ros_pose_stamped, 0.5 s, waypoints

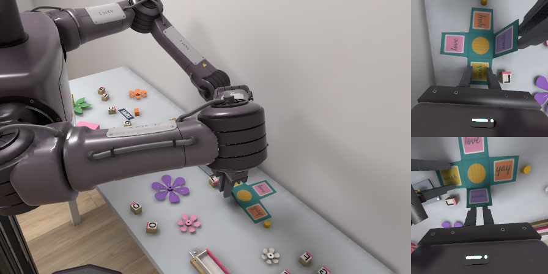R 490 -26 54, -1 0 -100, 16 -99 0, 14. L 548 53 17, 8 -48 -87, -99 -15 -1, 32. Base. Camera 197 -615 733, 28 74 -61, 95 -30 7
right_pose: {position: {x: 0.4898, y: -0.0264, z: 0.0540}, orientation: {x: 0.997, y: 0.079, z: -0.003, w: 0.001}}
right_gripper: {position: 0.0140}
left_pose: {position: {x: 0.5481, y: 0.0525, z: 0.0167}, orientation: {x: 0.732, y: -0.632, z: 0.193, w: 0.163}}
left_gripper: {position: 0.0322}
base: {forward: 0.0000, left: 0.0000, turn_left: 0.000}

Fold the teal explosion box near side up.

right_pose: {position: {x: 0.5464, y: -0.0174, z: 0.0426}, orientation: {x: 0.997, y: 0.078, z: 0.000, w: 0.001}}
left_pose: {position: {x: 0.5466, y: 0.0524, z: 0.0127}, orientation: {x: 0.732, y: -0.633, z: 0.191, w: 0.164}}
left_gripper: {position: 0.0324}
base: {forward: -0.0001, left: -0.0001, turn_left: 0.000}
